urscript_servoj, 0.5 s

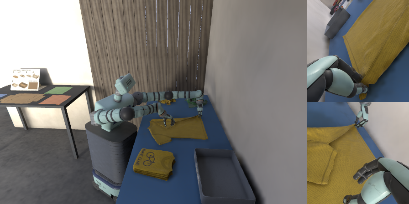R joints 131 30 -92 93 97 -57 68, 524 150 76, 0 0 -100, 67 74 0, 35, tips 12 15 104, 18 63 105, 3 63 105. L joints 84 71 -47 32 145 -99 -48, 656 505 26, 5 3 -100, -57 82 0, 0, tips 13 -31 105, 18 -43 106, 3 -38 105. Torso joints 95. Base. Camera 1123 -921 848, -52 75 -42, 83 56 -2
servoj([2.2790, 0.5212, -1.6060, 1.6265, 1.6957, -0.9895, 1.1878]) # right
rq_move(143) # right
set_thumb([0.012, 0.015, 0.104]) # right
set_index([0.018, 0.063, 0.105]) # right
set_middle([0.003, 0.063, 0.105]) # right
servoj([1.4585, 1.2426, -0.8169, 0.5633, 2.5274, -1.7364, -0.8304]) # left
rq_move(255) # left
set_thumb([0.013, -0.031, 0.105]) # left
set_index([0.018, -0.043, 0.106]) # left
set_middle([0.003, -0.038, 0.105]) # left
set_torso([0.095])
set_base([0.000, 0.000, 0.0000])

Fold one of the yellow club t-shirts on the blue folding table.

servoj([2.2792, 0.5254, -1.6048, 1.6250, 1.7016, -0.9918, 1.1815]) # right
set_thumb([0.012, 0.015, 0.105]) # right
set_middle([0.003, 0.064, 0.105]) # right
servoj([1.4562, 1.2433, -0.8171, 0.5630, 2.5256, -1.7354, -0.8324]) # left
set_thumb([0.019, -0.071, 0.082]) # left
set_index([0.015, -0.016, 0.090]) # left
set_middle([0.005, -0.027, 0.097]) # left
set_base([0.000, 0.000, -0.0002])
